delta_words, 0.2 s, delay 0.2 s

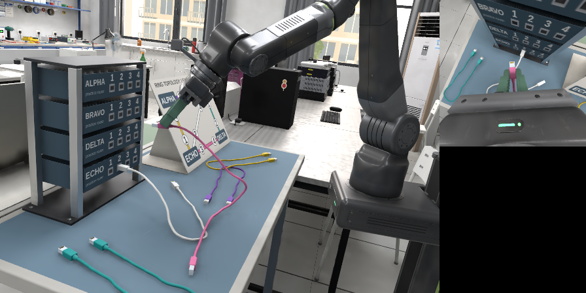R -100 196 792, -57 82 -6, -9 1 100, 13. Camera 414, 3 29 96, 99 -11 0

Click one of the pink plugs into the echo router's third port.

R left 35 down 81 away 40 cw 23 close 13
